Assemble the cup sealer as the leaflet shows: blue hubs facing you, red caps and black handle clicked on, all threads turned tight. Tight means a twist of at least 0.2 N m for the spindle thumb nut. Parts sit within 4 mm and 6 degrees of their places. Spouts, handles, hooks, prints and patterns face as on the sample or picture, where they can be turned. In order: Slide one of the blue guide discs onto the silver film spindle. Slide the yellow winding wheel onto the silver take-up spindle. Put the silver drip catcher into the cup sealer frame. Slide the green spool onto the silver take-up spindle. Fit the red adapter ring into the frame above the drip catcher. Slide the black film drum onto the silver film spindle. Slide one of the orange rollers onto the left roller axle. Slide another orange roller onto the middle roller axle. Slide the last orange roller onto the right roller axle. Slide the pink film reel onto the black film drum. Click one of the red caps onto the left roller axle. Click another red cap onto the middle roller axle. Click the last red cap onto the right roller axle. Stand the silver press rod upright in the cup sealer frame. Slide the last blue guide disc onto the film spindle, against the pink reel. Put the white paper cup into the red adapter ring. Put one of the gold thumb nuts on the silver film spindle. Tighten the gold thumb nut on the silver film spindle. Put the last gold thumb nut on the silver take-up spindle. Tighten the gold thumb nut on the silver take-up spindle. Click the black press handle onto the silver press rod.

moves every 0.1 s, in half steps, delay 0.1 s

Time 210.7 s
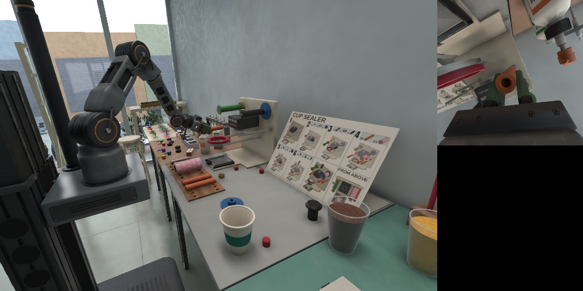C519 R482566530576543548459474587023e422477460

R543498519
R534498514
R521500509
hold
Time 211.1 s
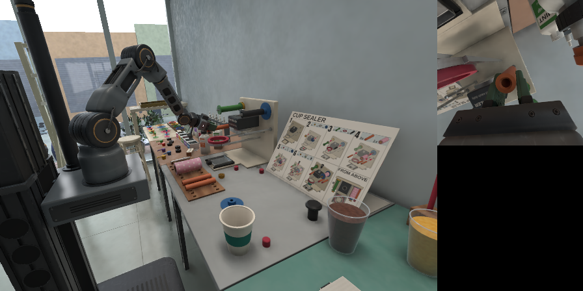C519 R490566533576544548459474587023e425480461

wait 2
R500498500
R500498500500500500509
R502498502502500498500
R508498503503502494500
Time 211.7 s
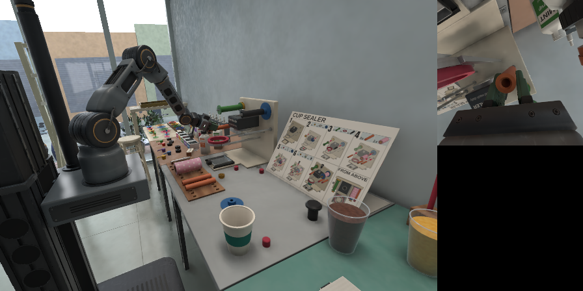C519 R491566533576543548459474587023e425480461

R521498509506504485500
R536496515510506481500
R551498522508504483500
R560496527506504487500
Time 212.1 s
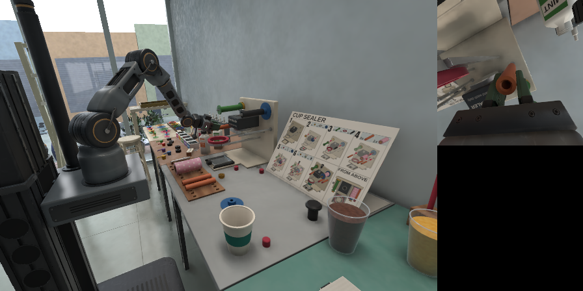C519 R497566536581533548459474587023e429485465

R558498527503502492500
R551498522
R539500517
R528500513
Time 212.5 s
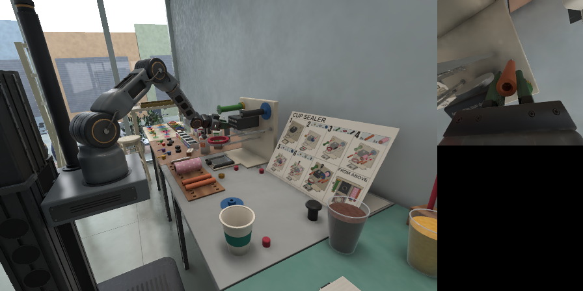C519 R509566541584528547459475588023e434492467

R517498508
R511498505
R506500503
hold
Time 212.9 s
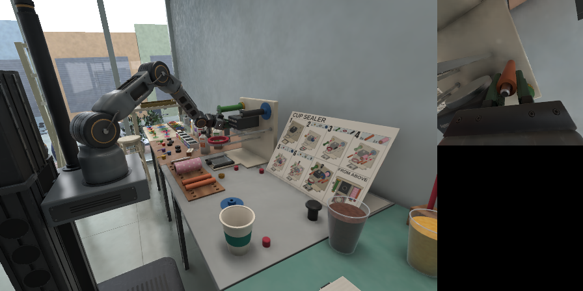C519 R512566543584528547459475588023e435494467

hold
R502500502500500500510
hold
hold
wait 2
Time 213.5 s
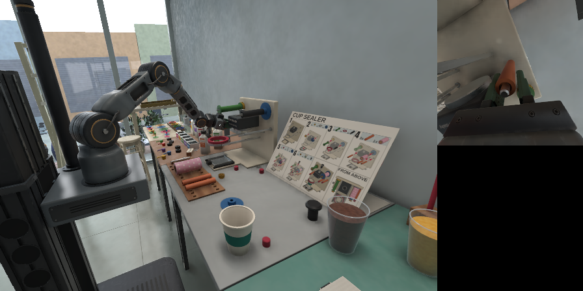C519 R512565543584528547459475588033e435494467

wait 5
R500500498
hold
hold
hold
R489500495
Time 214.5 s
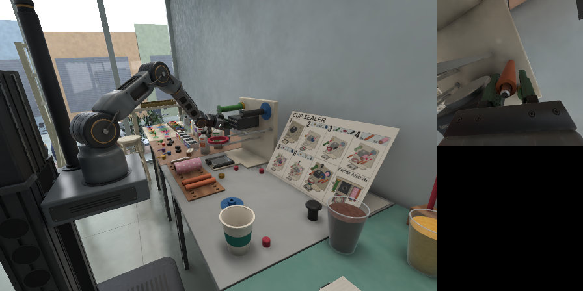C519 R512566543584528547459475588033e435494467

R476500489
R466500484
R459500483
R457498477502502500500
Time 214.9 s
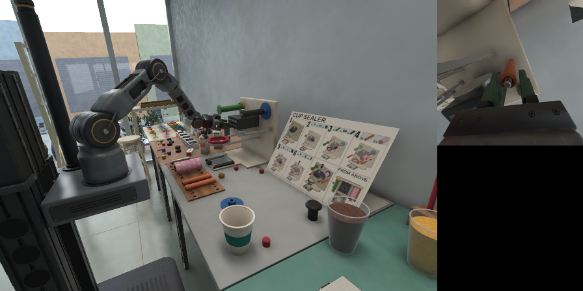C519 R505566540584528547459475587033e432490467

R458496471502506502503
R468490456504516501500
R478484442508528501500
R488482435508534503500
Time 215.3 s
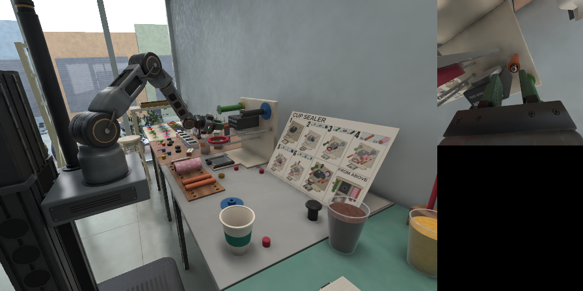C519 R498564530588527538470470591033e427484464

R495486432507536505503
R499490432507538505500
R499492432505538505500
R497496432505538505500
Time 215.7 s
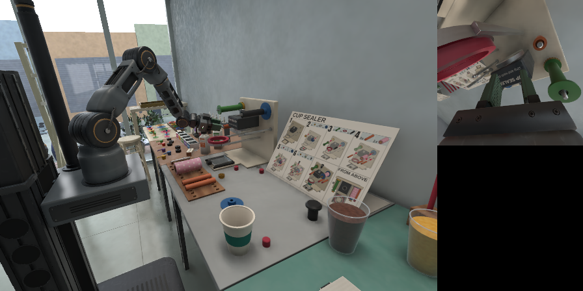C519 R497561516594529515496465594036e424480462

R495500430503538506500
R495504432503538508500
R494508434503538508500
R494512436503538508500
